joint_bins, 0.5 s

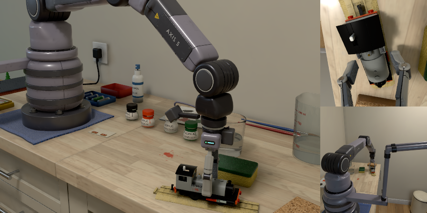R joints 9 77 51 0 52 -29, 592 -92 46, 1 0 -100, -34 94 0, 51. Camera 895 -634 392, -59 75 -31, 78 62 1

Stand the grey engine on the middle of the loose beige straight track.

128 94 158 128 132 128 195
